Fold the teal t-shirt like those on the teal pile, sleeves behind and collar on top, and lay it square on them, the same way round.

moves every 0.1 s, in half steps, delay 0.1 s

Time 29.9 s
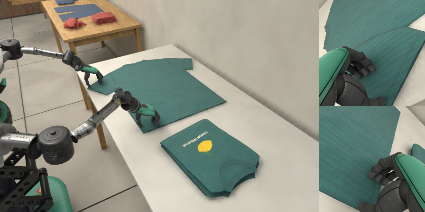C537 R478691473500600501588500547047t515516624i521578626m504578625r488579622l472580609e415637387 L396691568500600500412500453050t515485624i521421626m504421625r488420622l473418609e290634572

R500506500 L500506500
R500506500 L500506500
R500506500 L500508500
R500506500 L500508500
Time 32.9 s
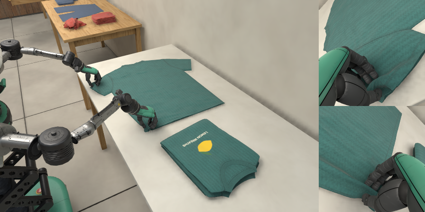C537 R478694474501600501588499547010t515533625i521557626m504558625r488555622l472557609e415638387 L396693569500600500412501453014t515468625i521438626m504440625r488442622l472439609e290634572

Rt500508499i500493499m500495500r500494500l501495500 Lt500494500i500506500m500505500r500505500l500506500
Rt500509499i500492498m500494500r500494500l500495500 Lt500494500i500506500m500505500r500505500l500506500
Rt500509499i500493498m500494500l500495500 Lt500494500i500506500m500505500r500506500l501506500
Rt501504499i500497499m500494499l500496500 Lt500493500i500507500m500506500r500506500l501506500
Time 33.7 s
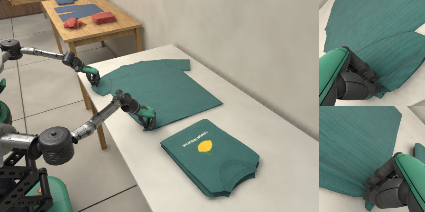C537 R478694474501600500588499547000t514538626i520552626m504552626r488547622l472549609e415638387 L396693569500600500412501453000t515462626i521447626m504448626r488453622l473451610e290634572

Rm501489494 Lt504465484i498520492m501510495
Lt505459479i497522490m501511494
hold
R502510499
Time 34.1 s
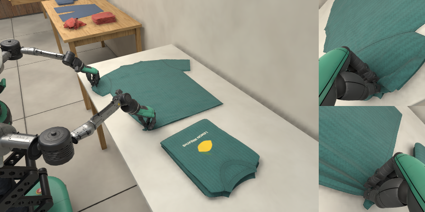C537 R478694474501600501588499547000t514539625i521552626m503551625r488547622l472549609e415638387 L396693569500600500412500453000t515461626i522447626m503450625r488453622l473451610e290634572

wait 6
R502508499
hold
hold
hold
L500508500
hold
R501510497
hold
hold
L500510500
hold
hold
R502510499
hold
hold
R499506498 L497504499
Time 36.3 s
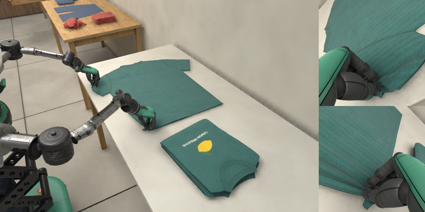C537 R478694474501600501588499547000t514539625i521552626m503551625r488547622l472549609e415638387 L396693569500600500412500453000t515461626i522447626m503450625r488453622l473451610e290634572

R499502498 L497500499
R497496497 L497494497
R494490496 L494488496
R491484493 L490484496
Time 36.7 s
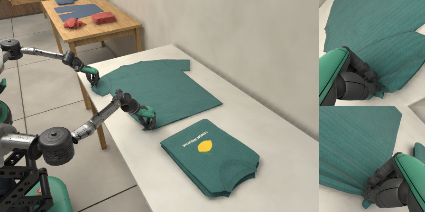C537 R477693473500600500588500547000t514540625i521553626m503551625r488547622l472549609e415637386 L395692568500600500412500453000t515460626i522447626m503450625r488453622l473451610e290634572

R488482492499500503500 L487482495500498500500
R485482491 L486480493
R482484493 L485480489
R480486489 L480482489
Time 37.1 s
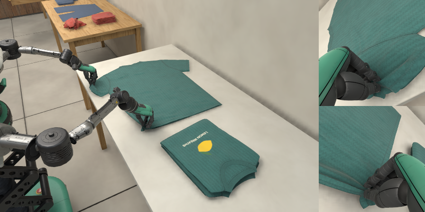C537 R475690472499600500588501547000t514540625i521553626m503551625r488547622l472549609e414636385 L393688567500600500412500452000t515460626i522447626m503450625r488453622l473451610e288634572

R476486489 L475484487
R474486485 L472484486
R472488486 L471486484
R472490486 L472488486
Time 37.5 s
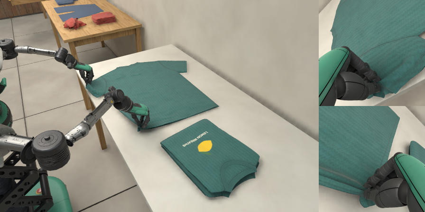C537 R470687469500600500588501547000t514540625i521553626m503551625r488547622l472549609e413635379 L388685564500600500412500452000t515460626i522447626m503450625r488453622l473451610e282633571

R472492486 L474490485
R477494486 L475490487
R480496489 L480492489
L489496494
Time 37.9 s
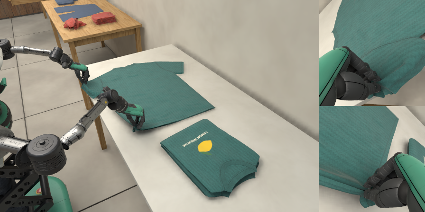C537 R465686466500600500588500547000t514540625i521553626m503551625r488547622l472549609e411635375 L383683561500600500412500452000t515460626i522447626m503450625r488453622l473451610e278633570

hold
R500500500
hold
hold
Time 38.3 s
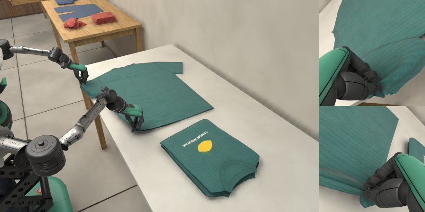C537 R464686466499600500588501547000t514540625i521553626m503551625r488547622l472549609e411635375 L382683561500600500412500452000t515460626i522447626m503450625r488453622l473451610e277633570

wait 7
R494500496 L494498496
R486498493 L486496493
R480498489 L480494489
R476498489e493492483 L477494488
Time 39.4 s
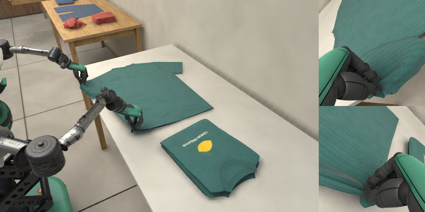C537 R463686465499600500588501547000t514540625i521553626m503551625r488547622l472549609e411635373 L381683560500600500412500452000t515460626i522447626m503450625r488453622l473451610e275633570

R472498486 L474494485
R470498485 L471494484
R467498483500502500500 L469492483500502500500
R467498483 L469492483
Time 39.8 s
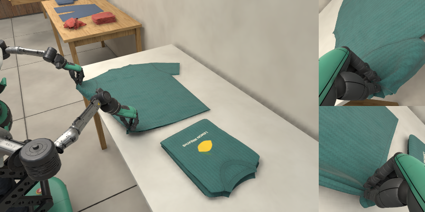C537 R457685462499600500588501547000t514540625i521553626m503551625r488547622l472549609e409634369 L376682557500600500412500452000t515460626i522447626m503450625r488453622l473451610e270634569

R467498483 L469494483
R469500483 L469494483
R472498486 L471494484
R475498487 L475494487
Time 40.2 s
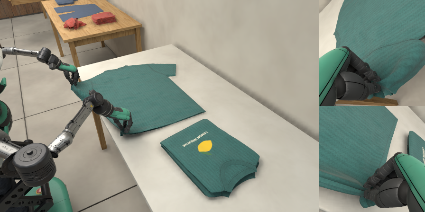C537 R451685459500600500589500546000t514540625i521553626m503551625r488547622l472549609e406634364 L369680554500600500412500453000t515460626i522447626m503450625r488453622l473451610e265634567

R478498490 L480494489
R484500492500500500500 L484496492
R490500496
hold
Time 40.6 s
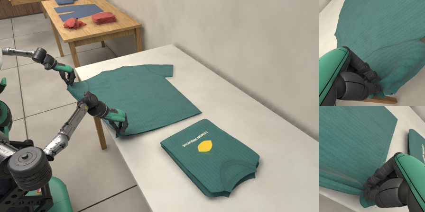C537 R447685457500600500589500547000t514540625i521553626m503551625r488547622l472549609e405635362 L366679552500600500412500453000t515460626i522447626m503450625r488453622l473451610e262634566

hold
hold
R500498500
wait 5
R502498499 L503488501
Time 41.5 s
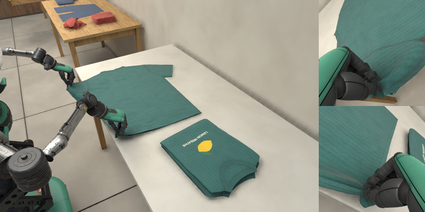C537 R447685457500600500588500547000t514540625i521553626m503551625r488547622l472549609e405635362 L366680552500600500412500453000t515460626i522447626m503450625r488453622l473451610e262634566

R503496501 L508478503
R505494502 L513470505
R505494502 L516468508
R505492502 L519466509
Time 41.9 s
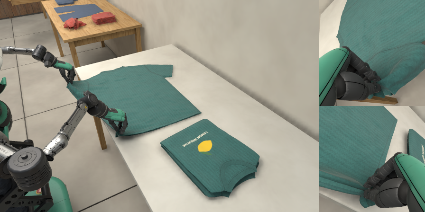C537 R447684457500600500589500547000t514540625i521553626m503551625r488547622l472549609e405634362 L368675553500600500412500453000t515460626i522447626m503450625r488453622l473451610e264633567

R506492504 L523462512
R509492505 L528460514
R510492504 L530460515
R511490506 L536460518499500498500
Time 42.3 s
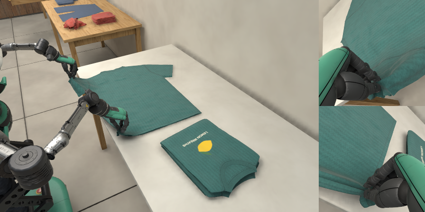C537 R449683458500600500589500547000t514540625i521553626m503551625r488547622l472549609e406634363 L373667556500600500412500453000t515460626i522447626m503450625r488453622l473451610e270632569

R511490506 L539460520e537482510
R514490507 L545460524
R516490506 L550462527
R516492508 L555470527
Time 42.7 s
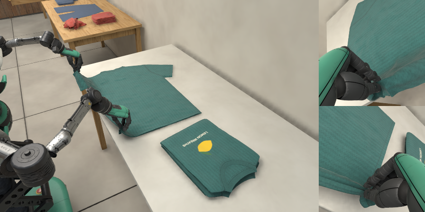C537 R452681460500600500588500547000t514540625i521553626m503551625r488547622l472549609e407634365 L382659560500600500412500453000t515460626i522447626m503450625r488453622l473451610e279628570

R516494508 L555474529
R516496508 L555482529
R516496508e505492511 L557486528
R515498509 L558492530
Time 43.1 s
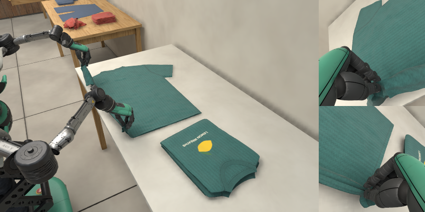C537 R455680461500600500588501547000t514540625i521553626m503551625r488547622l472549609e408633368 L393655566500600499412500453000t515460626i522447626m503450625r488453622l473451610e290626571

R516498508 L558494530
R515502509 L555498529
R516500508 L553498528
R516500508 L550502527
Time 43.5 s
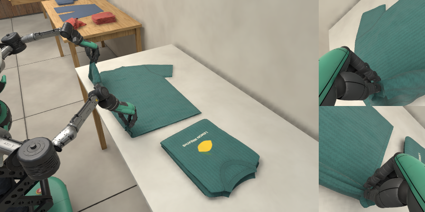C537 R458680463500600500588501547000t514540625i521553626m503551625r488547622l472549609e409633370 L405654572500600499412500453000t515460626i522447626m503450625r488453622l473451610e300625570

R514500507 L545506524e538490493
R512500508 L542510522e538494493
R513502505 L539512520e534498492
R513504505 L534516518
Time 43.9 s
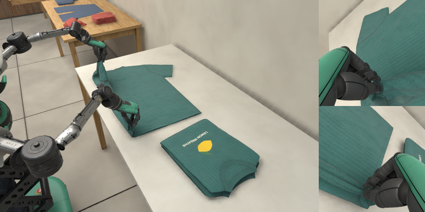C537 R461681465500600500588500547000t514540625i521553626m503551625r488547622l472549609e411634373 L414656576500600499412500453000t515460626i522447626m503450625r488453622l473451610e308624569

R511502506 L530514515
R506504504 L523514512
R506502504 L520510511
L513506505
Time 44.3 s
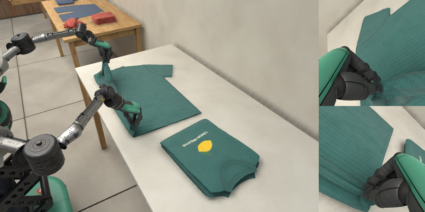C537 R463681466500600500588500547000t514540625i521553626m503551625r488547622l472549609e411634374 L419659579500600499412500453000t515460626i522447626m503450625r488453622l473451610e313625568

L505502502
hold
hold
hold
